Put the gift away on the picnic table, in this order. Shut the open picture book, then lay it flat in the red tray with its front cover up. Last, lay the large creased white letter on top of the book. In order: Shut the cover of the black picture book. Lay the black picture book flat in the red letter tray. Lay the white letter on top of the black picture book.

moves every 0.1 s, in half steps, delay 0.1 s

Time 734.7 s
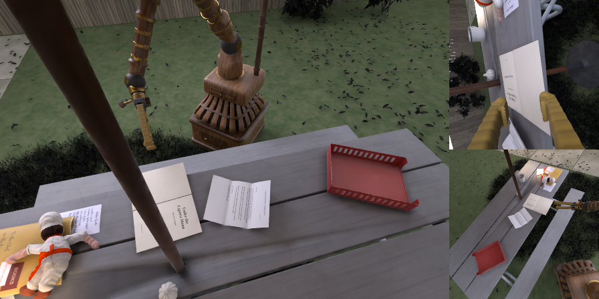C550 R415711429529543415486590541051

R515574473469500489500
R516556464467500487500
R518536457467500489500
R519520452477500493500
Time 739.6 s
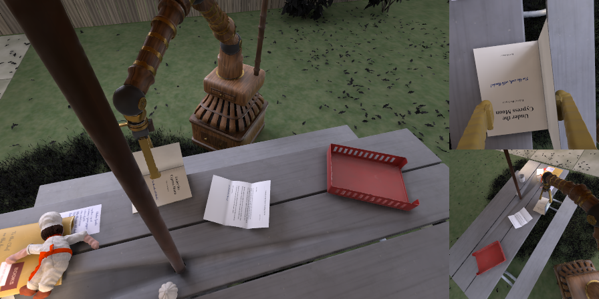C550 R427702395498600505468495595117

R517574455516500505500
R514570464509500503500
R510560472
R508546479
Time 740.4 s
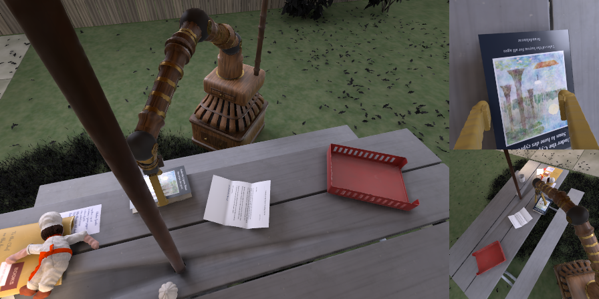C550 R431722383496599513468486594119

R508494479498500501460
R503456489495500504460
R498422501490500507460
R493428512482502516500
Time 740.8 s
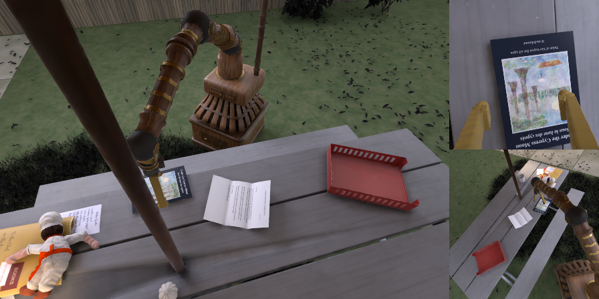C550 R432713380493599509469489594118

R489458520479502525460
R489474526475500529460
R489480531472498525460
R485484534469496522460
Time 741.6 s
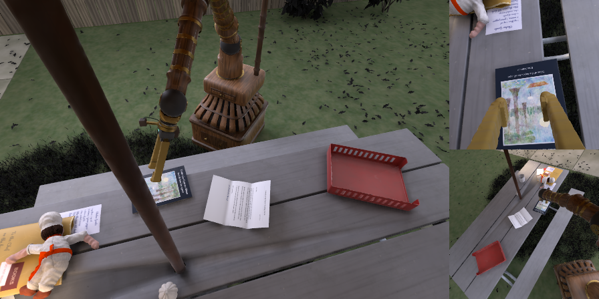C550 R425705395465587466464521591049

R483504553465488496500
R483506553468486491500
R484504549471486486500
R486502542474490483500
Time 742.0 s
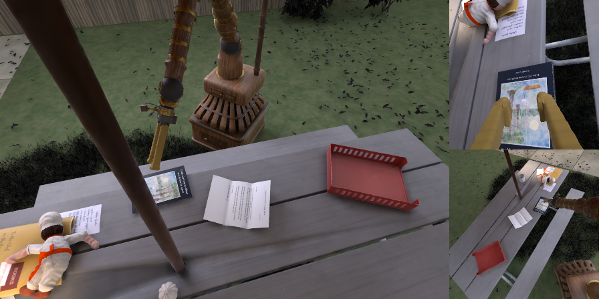C550 R422706406475577442458545579046

R490506536480492483500
R494508535482492483500
R493508538481490479500
R488506541480488475500
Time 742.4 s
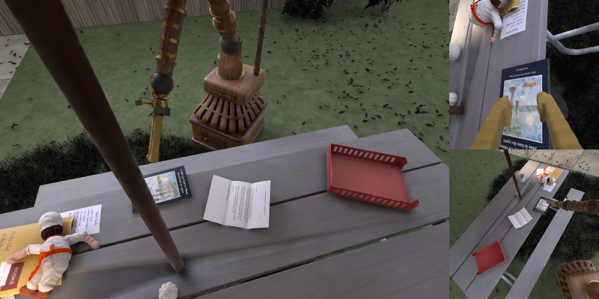C550 R419707414489570429461562568046

R486506544480488470500
R488504543480488469500
R490504541482486468500
R488504537484486467500
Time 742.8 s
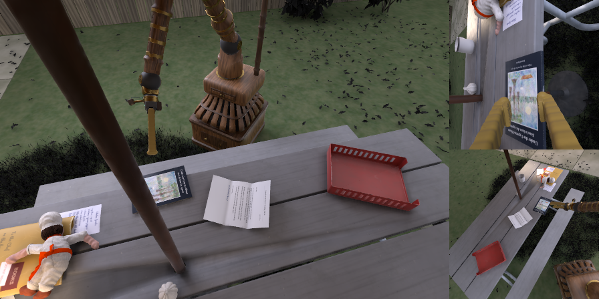C550 R417708423507560420470578556046

R488504537486486467500
R490504535486486469500
R492500521492492480500
hold
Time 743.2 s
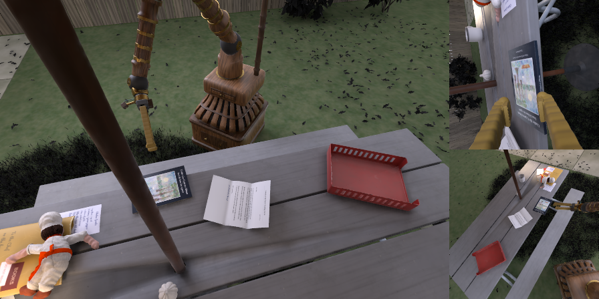C550 R415709431527548416484588545046

hold
R500500500
R501506498498498501496
R505538488486500496500
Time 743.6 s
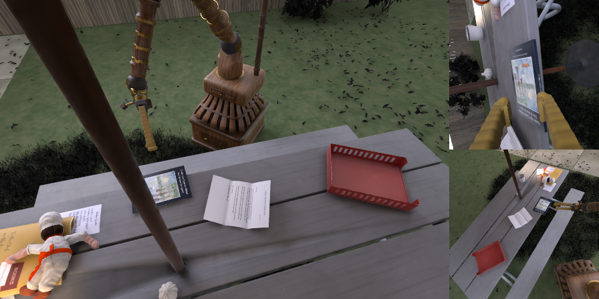C550 R415709431529547416485589544046

R509570476477500493500
R511578469470500490500
R512566465465502488500
R514552462463502488500
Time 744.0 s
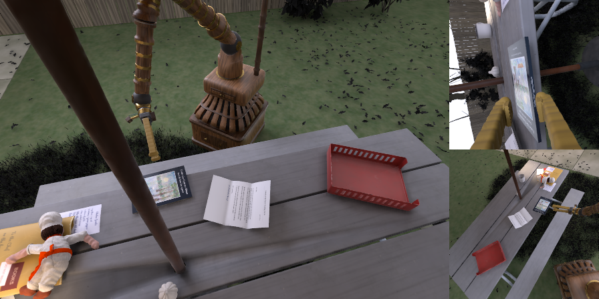C550 R418724424531527409492596525042

R514538458463502488500
R515524454469502489500
R516514451479500492500
R518508449488500495500
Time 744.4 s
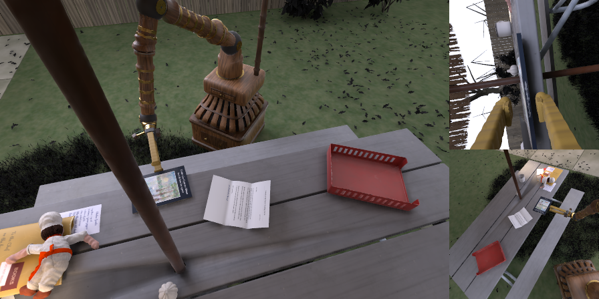C550 R421730414532505405499600505042

R518506450
R512502465498502501500
hold
hold
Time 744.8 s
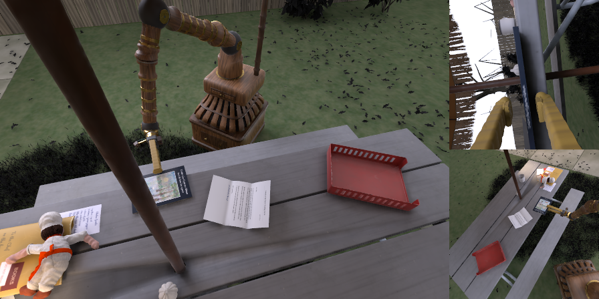C550 R423731407531503405499600503042

R500498500500500500460
R500498500500500500460
R500500500500500500460
hold
R500500500500500500461
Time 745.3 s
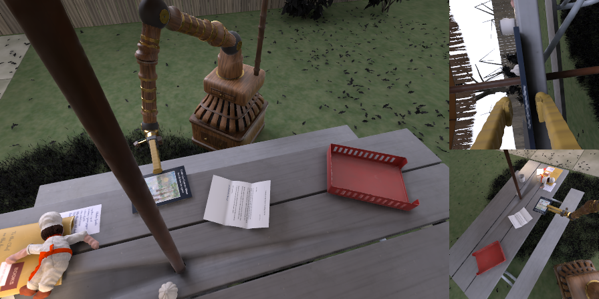C550 R423731407531503405499600503036

hold
hold
hold
hold
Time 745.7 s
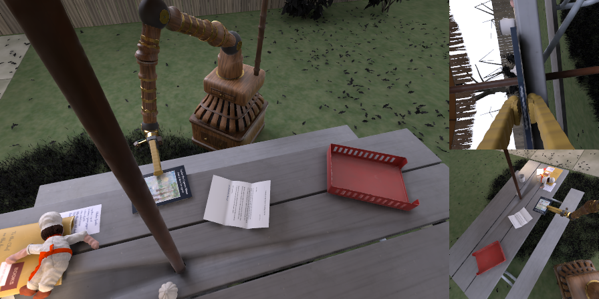C550 R423731407531503405499600503009

hold
hold
hold
R501464502
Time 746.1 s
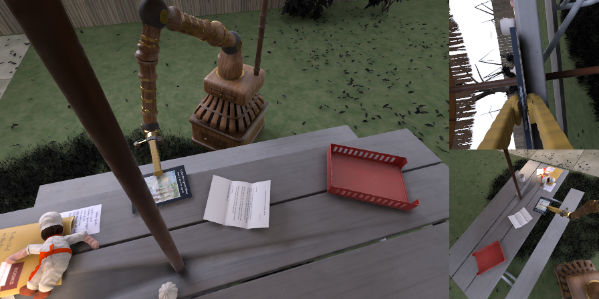C550 R423731407531503405499600503008

R502430501
R515410500500502500500
R534406500498502499500
R559420501496504499500
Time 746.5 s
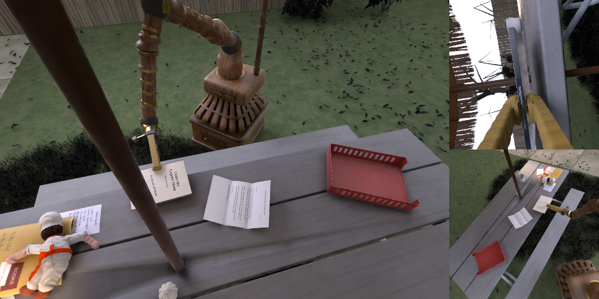C550 R426716407530503405499600503008

R580438501493504498500
R594458500493504498500
R601476500493504498500
R605492501496504499500
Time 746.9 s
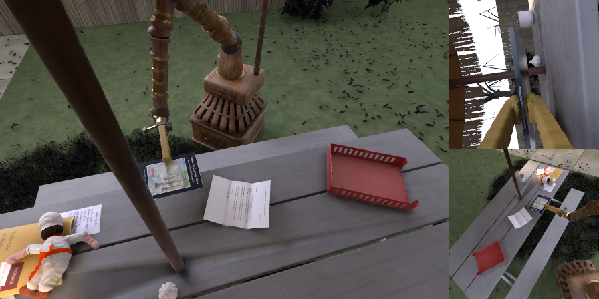C550 R444704407526500403500600500008

R605498501496504499500
R605500501498504499500
R605500501498504499500
R605498501498504501500
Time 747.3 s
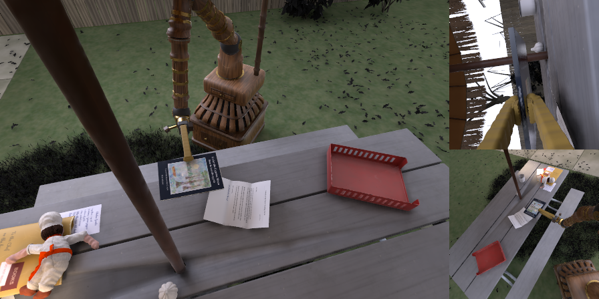C550 R467704407521499402501600499008

R605498501498504501500
R605498501500504500500
R605498501500504500500
R605498501500504500500
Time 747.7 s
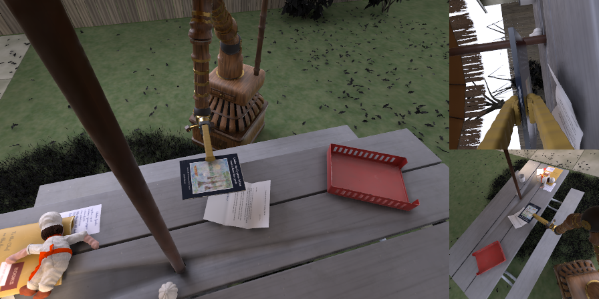C550 R490704407516499401500600499008

R605496501500506500500
R605494501502506499500
R605494501502504499500
R605492501502504501500
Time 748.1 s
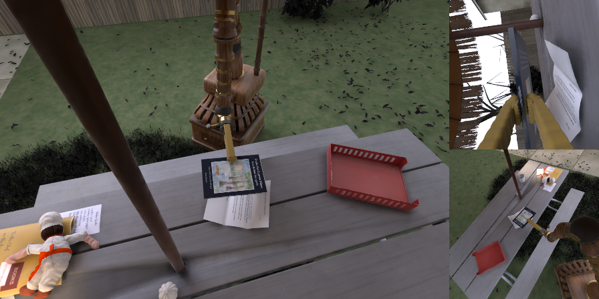C550 R513704407510501401500600501008

R605492501502506501500
R605492501504506501500
R605492501504504499500
R605490501504504499500
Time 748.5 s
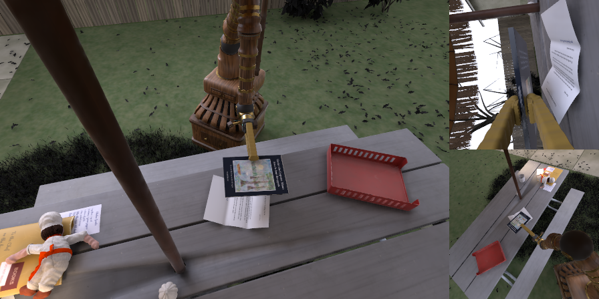C550 R537702407505505400500600505008

R605488501506506500500
R604488504506506500500
R604488504506504500500
R605488501508504500500
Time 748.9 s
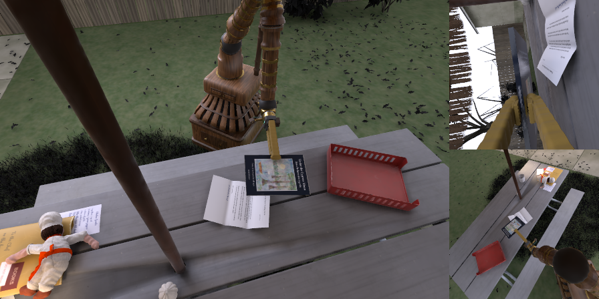C550 R560701408499510400500600510008

R605486501508504500500
R605486501508504500500
R603486502508504500500
R603484502510504499500
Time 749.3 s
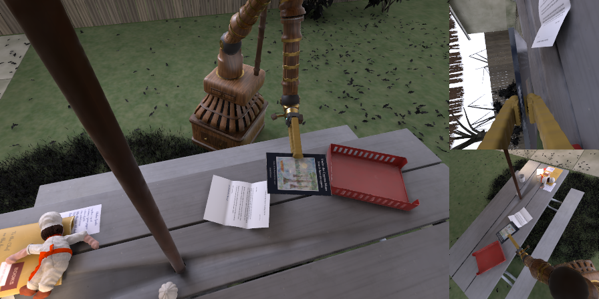C550 R583698408494517402501598517008

R603482502510504499500
R603482502510504499500
R603482502510506499500
R603482502510506499500
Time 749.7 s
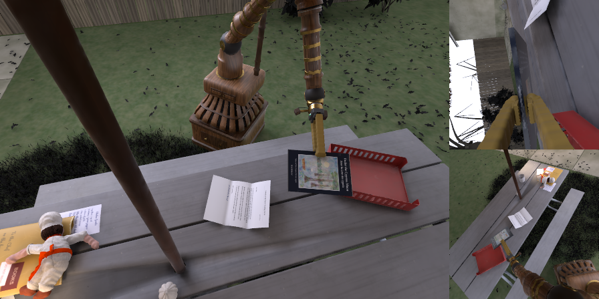C550 R606695408488527404503596526008

R603482502511504496500
R603480502511502496500
R603480502511504496500
R603480502511504496500
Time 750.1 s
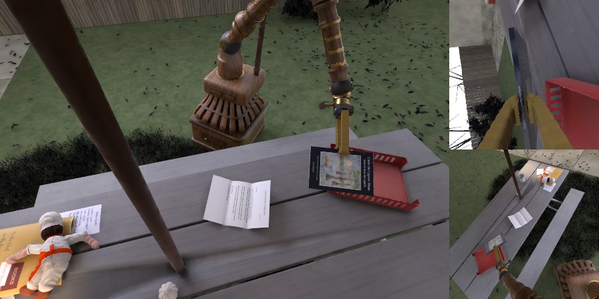C550 R629691408484537408506593536008

R601480502511504496500
R601480502513504496500
R603480502513504496500
R603478502513504496500
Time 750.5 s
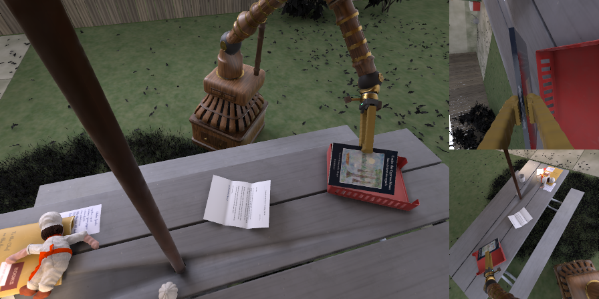C550 R652688408480548415511588547008

R597482502513504496500
R559488501
R519494500499498498500
hold
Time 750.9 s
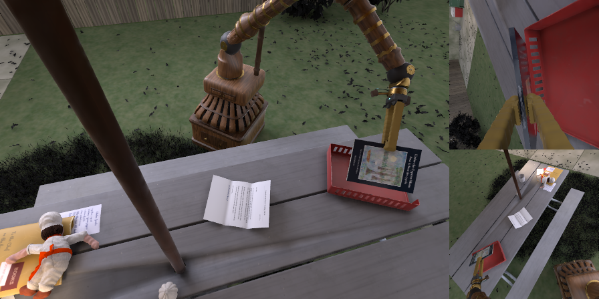C550 R668685409479556420514583554008

hold
hold
hold
R498528501
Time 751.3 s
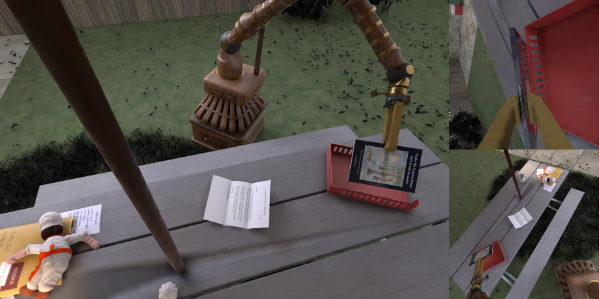C550 R668685409480556419514583554008

R498556499
R497566497
R497556497
R496546495500502500500
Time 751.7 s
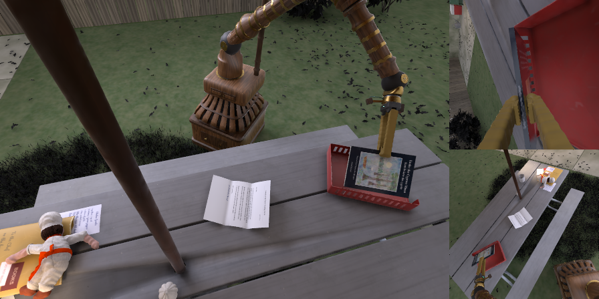C550 R668698408479555419514583554008

R496532495
R498526494
R498524494500500500540
R499514496500500500540
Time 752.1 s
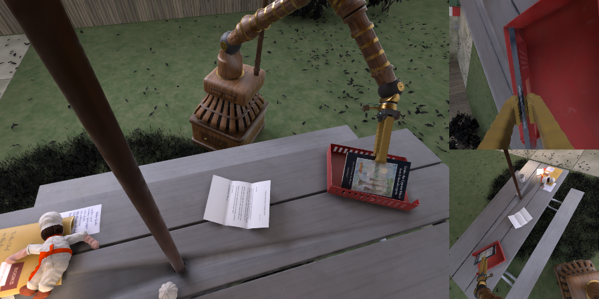C550 R667705407479556420515583554008

R500502500500500500540
R500498500500500500540
R500498500500500500540
R500498500500500500540
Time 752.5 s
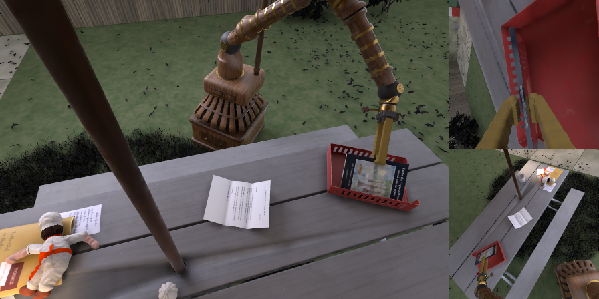C550 R667705407478556420515583554023

R500498500500500500537
hold
hold
hold
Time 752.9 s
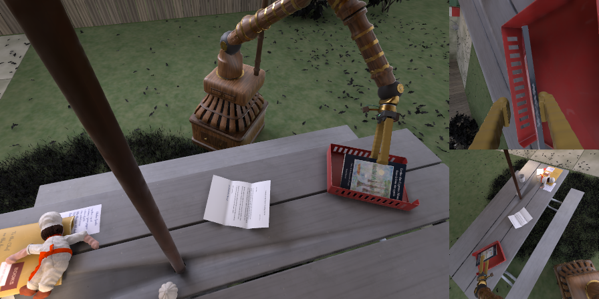C550 R667705407478556420514583554059

hold
hold
R501504502502500499500
R501524510513500496500
R503544516525500492500
